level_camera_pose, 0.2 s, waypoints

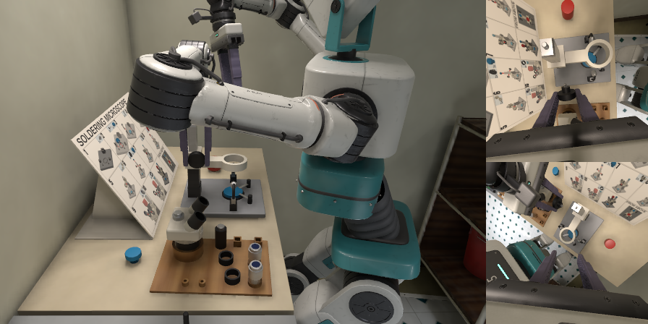R -20 220 912, 17 95 -25, -41 30 86, 53. L -107 359 747, -2 99 10, 100 1 7, 42. Base. Camera 535, 1 43 90, 100 -3 0
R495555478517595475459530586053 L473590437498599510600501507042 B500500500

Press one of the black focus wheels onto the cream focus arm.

R501555483505600492456509590053 L469596440499600502600501504032
